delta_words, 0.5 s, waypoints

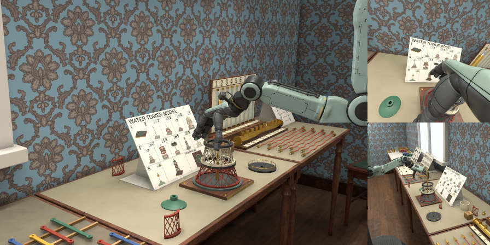R 84 371 1352, -32 94 -10, -44 -6 90, 115, tips 20 -20 144, 27 131 147, 5 133 146, -16 133 141. Base. Camera 1348, 0 22 98, 100 -1 0

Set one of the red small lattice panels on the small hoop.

R right 4 down 8 near 1 tipleft 1t500501500i501503499m500500500r500495501 B500500500
